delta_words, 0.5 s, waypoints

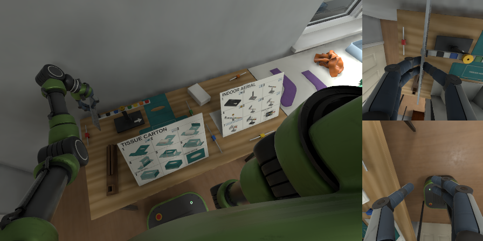R 456 873 227, -5 99 11, 36 12 -92, 36, tips 0 -27 145, 12 26 147, -12 26 146. L -462 698 485, -10 99 -4, 91 10 40, 0, tips 0 6 144, 12 -8 146, -12 -8 146. Base. Camera 1708, 0 87 50, 100 0 0

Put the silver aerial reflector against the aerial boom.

R right 0 tipaway 0t500499500i500500500m500501500 L right 1 down 28 tipaway 0 open 1t500469479i500530482m500529482 B500500500
